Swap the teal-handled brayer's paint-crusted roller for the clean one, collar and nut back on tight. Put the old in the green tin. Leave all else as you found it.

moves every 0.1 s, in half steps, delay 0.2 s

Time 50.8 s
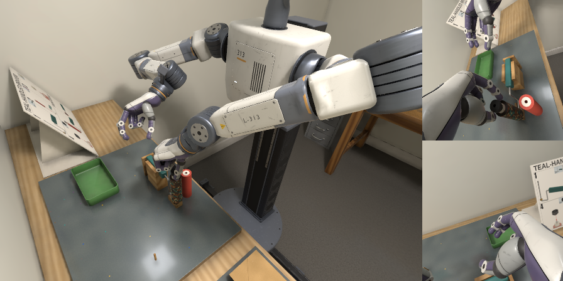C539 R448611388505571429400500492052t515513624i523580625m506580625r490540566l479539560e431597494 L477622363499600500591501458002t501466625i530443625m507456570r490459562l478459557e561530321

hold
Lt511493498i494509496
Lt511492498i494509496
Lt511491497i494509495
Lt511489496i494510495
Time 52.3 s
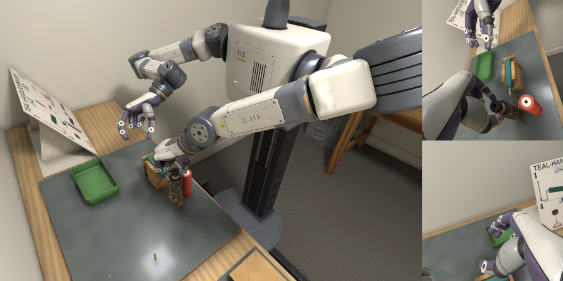C539 R448611388505571429400500492052t515513624i523580625m506580625r490540566l479539560e431597494 L477622363499600500591501458015t514475624i517434626m507456570r490459562l478459557e561530321

Lt494491500i506508499
Lt503490499i499510498
Lt509488499i493513497
Lt512492499
hold
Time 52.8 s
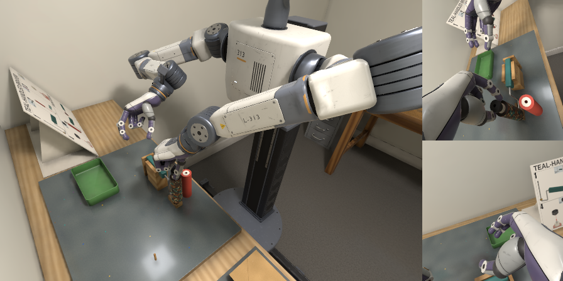C539 R448611388505571429400500492052t515513624i523580625m506580625r490540566l479539560e431597494 L477622363499600500591501458000t502465624i529444625m507456570r490459562l478459557e561530321

Li495508496
Lt510492498i494509496
Lt511491497i494509495
Lt512490497i494509496
Lt512489496i494510495
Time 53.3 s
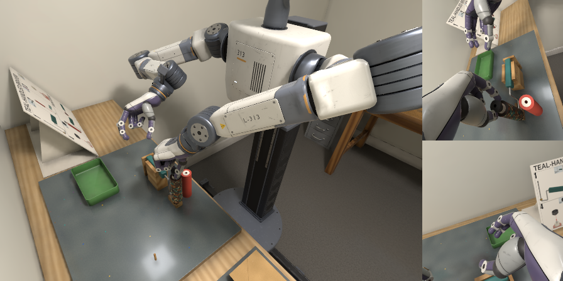C539 R448611388505571429400500492052t515513624i523580625m506580625r490540566l479539560e431597494 L477621363499600500591501458004t506467625i525442626m507456570r490459562l478459557e561530321

Lt511488496i495511496
Lt510487496
Lt504499500i497499500
Lt502502500i498497500
Lt501504500i499495500
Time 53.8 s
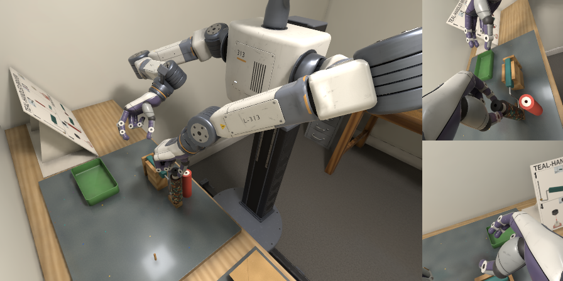C539 R448611388505571429400500492052t515513624i523580625m506580625r490540566l479539560e431597494 L477622363499600500591501458009t515471625i516439626m507456570r490459562l478459557e561530321

Lt499503499i501496499
Lt493501500i506498500
Lt487497500i512503500
Lt485493500i514507500
Lt491491500i510508500
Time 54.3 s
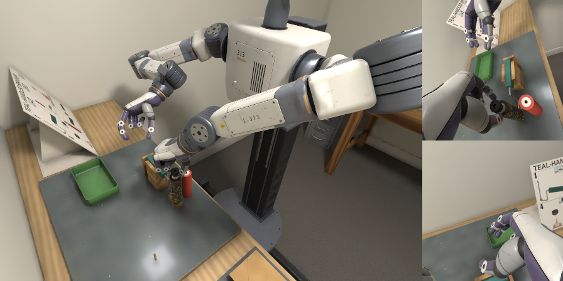C539 R448611388505571429400500492052t515513624i523580625m506580625r490540566l479539560e431597494 L477622363499600500591501458015t512475625i519434625m507456570r490459562l478459557e561530321

Lt499490499i501509499
Lt508488499i495511498
Lt510488498i492513496
Lt511493500i494510497
Lt511493499i494509496
